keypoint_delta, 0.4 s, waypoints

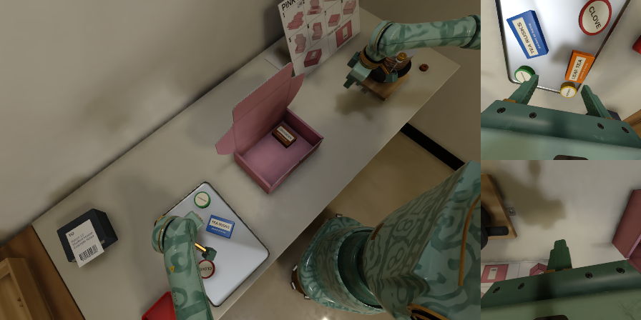R 352 694 572, -12 99 12, -60 2 -80, 0. L -179 723 83, -15 98 15, -71 0 -70, 83. Base. Camera 827, -3 92 39, 100 3 0

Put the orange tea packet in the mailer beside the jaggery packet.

R500500500 L472527473499499499499500500 B500500500
